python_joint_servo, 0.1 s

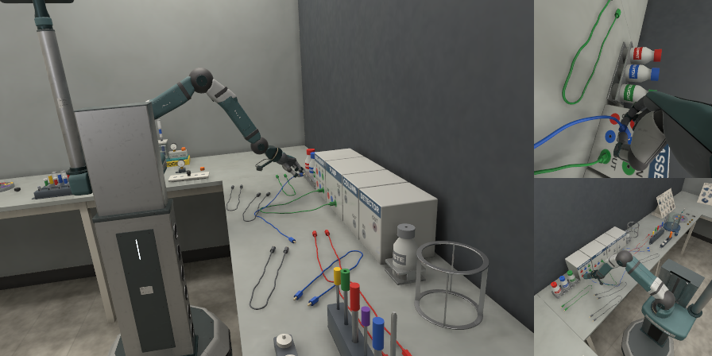R joints 85 54 96 -24 -61, 102 -678 92, -48 -53 -70, 76 -64 -4, 2, tips 13 34 106, 19 57 109, 7 45 62. Torso joints 690. Base. Camera -1426 -354 588, 95 -11 -30, -14 -99 -8
arm.servo_j([1.476, 0.943, 1.674, -0.423, -1.066])
arm.gripper.move(0.002)
arm.move_thumb(0.013, 0.034, 0.106)
arm.move_index(0.019, 0.057, 0.109)
arm.move_middle(0.007, 0.045, 0.062)
torso.move(0.690)
base.move(0.000, 0.000, 0.000)

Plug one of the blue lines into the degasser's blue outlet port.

arm.servo_j([1.477, 0.958, 1.621, -0.301, -1.183])
arm.gripper.move(0.000)
arm.move_thumb(0.015, 0.045, 0.101)
arm.move_index(0.021, 0.043, 0.100)
arm.move_middle(0.007, 0.045, 0.063)
base.move(0.000, 0.000, -0.001)
